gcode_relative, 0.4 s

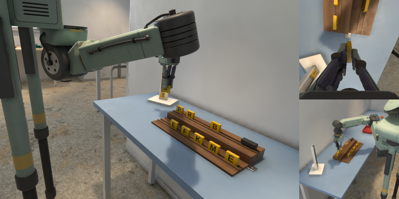R 630 85 928, 0 0 -100, -93 -37 0, 9. Base. Camera 248 -659 1127, 36 88 -32, 93 -36 6

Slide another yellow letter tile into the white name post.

G91 G1 X23.8 Y55.0 Z70.5 A0.1 B-0.2 C6.8 S0.0
